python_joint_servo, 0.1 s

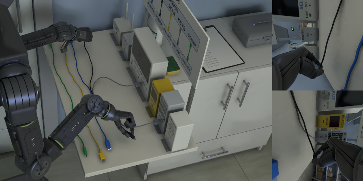R joints -3 8 -24 114 -37 -73 -7, 466 -200 909, 20 -68 -71, 96 29 0, 2, tips 13 29 105, 13 50 106, 5 37 58, -8 34 52, -18 33 47. L joints -4 24 0 107 -5 -54 -24, 505 382 906, 26 66 -71, -93 37 0, 3, tips 13 -26 104, 14 -47 105, 6 -37 58, -9 -34 52, -18 -33 47. Torso joints 826. Base. Camera -84 -1143 2263, 35 60 -72, 90 -42 9
right.servo_j([-0.049, 0.143, -0.416, 1.994, -0.641, -1.268, -0.114])
right.gripper.move(0.002)
right.move_thumb(0.013, 0.029, 0.105)
right.move_index(0.013, 0.050, 0.106)
right.move_middle(0.005, 0.037, 0.058)
right.move_ring(-0.008, 0.034, 0.052)
right.move_little(-0.018, 0.033, 0.047)
left.servo_j([-0.062, 0.411, 0.006, 1.872, -0.079, -0.937, -0.427])
left.gripper.move(0.003)
left.move_thumb(0.013, -0.026, 0.104)
left.move_index(0.014, -0.047, 0.105)
left.move_middle(0.006, -0.037, 0.058)
left.move_ring(-0.009, -0.034, 0.052)
left.move_little(-0.018, -0.033, 0.047)
torso.move(0.826)
base.move(0.000, 0.000, 0.000)

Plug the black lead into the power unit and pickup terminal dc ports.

right.servo_j([0.016, 0.103, -0.529, 1.969, -0.594, -1.241, -0.211])
right.gripper.move(0.000)
right.move_thumb(0.014, 0.038, 0.101)
right.move_index(0.015, 0.039, 0.102)
right.move_middle(0.005, 0.037, 0.056)
right.move_ring(-0.008, 0.034, 0.050)
right.move_little(-0.018, 0.034, 0.045)
left.servo_j([-0.083, 0.567, -0.046, 1.890, 0.172, -0.831, -0.552])
left.gripper.move(0.000)
left.move_thumb(0.014, -0.036, 0.102)
left.move_index(0.015, -0.038, 0.102)
left.move_middle(0.005, -0.037, 0.056)
left.move_ring(-0.009, -0.034, 0.050)
left.move_little(-0.018, -0.033, 0.045)
